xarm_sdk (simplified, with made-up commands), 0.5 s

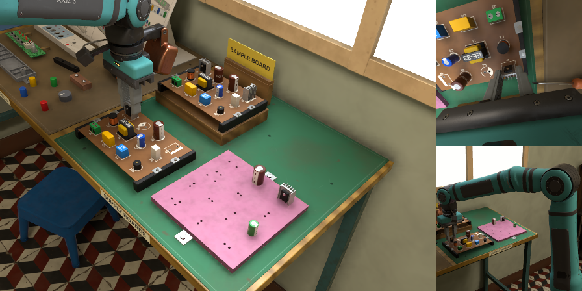R 625 247 40, 0 0 -100, -3 100 0, 26. Camera 219 -410 561, 56 53 -63, 73 -68 7
arm.set_servo_cartesian([624.5, 247.4, 40.0, 179.9, 0.0, -178.2])
arm.set_gripper_position(203)

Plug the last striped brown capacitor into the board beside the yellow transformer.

arm.set_servo_cartesian([624.4, 245.9, 58.0, 180.0, 0.0, -178.2])
arm.set_gripper_position(290)
